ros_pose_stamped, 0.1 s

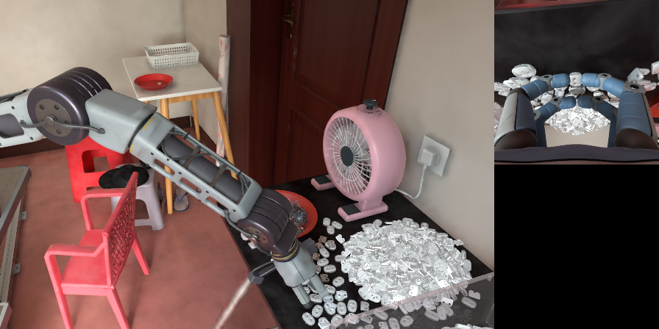R 1070 -331 87, 43 5 -90, -12 99 0, 13, tips 18 -16 130, 18 14 129, -18 9 128, -18 -9 128. Base. Camera 819 -847 760, 18 82 -54, 98 -21 1
pose: {position: {x: 1.0704, y: -0.3311, z: 0.0874}, orientation: {x: -0.059, y: 0.973, z: 0.013, w: 0.223}}
gripper: {position: 0.0131}
thumb: {thumb_x: 0.0184, thumb_y: -0.0155, thumb_z: 0.1296}
index: {index_x: 0.0184, index_y: 0.0136, index_z: 0.1294}
middle: {middle_x: -0.0184, middle_y: 0.0086, middle_z: 0.1276}
ring: {ring_x: -0.0184, ring_y: -0.0085, ring_z: 0.1276}
base: {forward: 0.0000, left: 0.0000, turn_left: 0.000}

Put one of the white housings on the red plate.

pose: {position: {x: 1.0705, y: -0.3311, z: 0.0969}, orientation: {x: -0.059, y: 0.973, z: 0.013, w: 0.224}}
gripper: {position: 0.0000}
thumb: {thumb_x: 0.0184, thumb_y: -0.0121, thumb_z: 0.1291}
index: {index_x: 0.0184, index_y: 0.0106, index_z: 0.1289}
middle: {middle_x: -0.0184, middle_y: 0.0088, middle_z: 0.1287}
ring: {ring_x: -0.0184, ring_y: -0.0087, ring_z: 0.1287}
